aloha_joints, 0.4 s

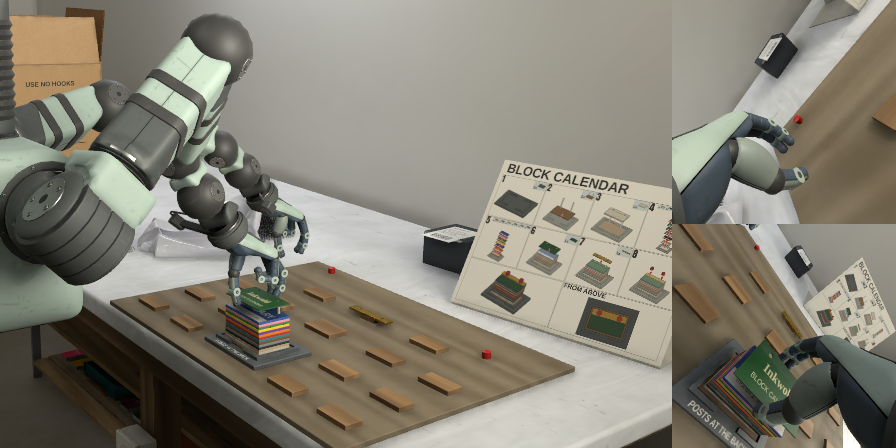R joints 134 -9 51 115 53 10 27, 457 4 97, 2 -5 -100, 100 0 2, 56, tips 12 5 104, 20 74 105, 5 74 105, -8 34 53. L joints 108 21 32 56 21 -10 -36, 717 269 68, 6 0 -100, -100 1 -6, 29, tips 12 -19 104, 20 -60 105, 5 -60 105, -8 -34 56. Torso joints 657. Base. Camera -303 -1130 566, 61 75 -25, 78 -62 4
[1.879, 0.362, 0.551, 0.972, 0.373, -0.180, -0.620, 0.36, 0.012, -0.019, 0.104, 0.020, -0.060, 0.105, 0.005, -0.060, 0.105, -0.008, -0.034, 0.056, 2.340, -0.159, 0.891, 2.009, 0.929, 0.166, 0.477, 0.69, 0.012, 0.005, 0.104, 0.020, 0.074, 0.105, 0.005, 0.074, 0.105, -0.008, 0.034, 0.053, 0.657, 0.000, 0.000, 0.000]

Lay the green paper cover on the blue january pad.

[1.879, 0.363, 0.551, 0.973, 0.373, -0.180, -0.620, 0.36, 0.012, -0.019, 0.104, 0.020, -0.060, 0.105, 0.005, -0.060, 0.105, -0.008, -0.034, 0.056, 2.306, -0.181, 0.872, 2.002, 0.924, 0.198, 0.491, 0.66, 0.013, 0.007, 0.104, 0.020, 0.073, 0.105, 0.005, 0.073, 0.105, -0.008, 0.034, 0.053, 0.657, 0.000, 0.000, 0.000]
